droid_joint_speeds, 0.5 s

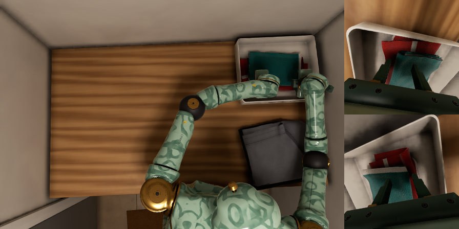R joints 66 12 -33 69 63 -116 -45, 703 -195 866, 35 -5 -94, -90 -30 -32, 50. L joints 91 0 -88 62 90 -91 20, 651 -28 863, 33 -2 -94, 89 33 31, 50. Torso joints 262. Base. Camera 251 234 2025, 13 4 -99, 29 -96 0

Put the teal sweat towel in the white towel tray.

[0.10, -0.04, 0.08, 0.04, 0.16, -0.32, 0.15, 0.45, 0.15, 0.03, 0.01, 0.07, 0.21, -0.13, 0.06, 0.44, 0.000, 0.000, 0.000, 0.000]
